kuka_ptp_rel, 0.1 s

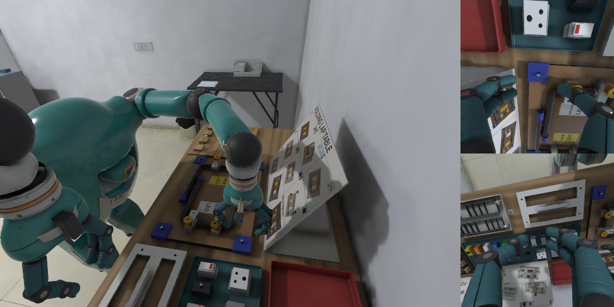R joints 124 101 -60 111 117 -111 -43, 409 -346 238, 1 0 -100, 1 100 0, 28, tips 0 -23 146, 12 22 146, -12 22 147. L joints 132 18 -84 47 -76 91 -118, 587 -89 87, -1 0 -100, -100 -9 1, 62, tips 0 40 137, 12 -39 138, -12 -39 138. Torso joints 348. Base. Camera 682 -458 563, -26 79 -55, 96 29 -4

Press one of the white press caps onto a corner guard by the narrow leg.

L: GRIP(112.5)
L: SET_thumb({thumb_x 0.0, thumb_y 8.3, thumb_z 0.8})
L: SET_index({index_x 0.0, index_y -7.6, index_z 0.8})
L: SET_middle({middle_x 0.0, middle_y -7.7, middle_z 0.8})
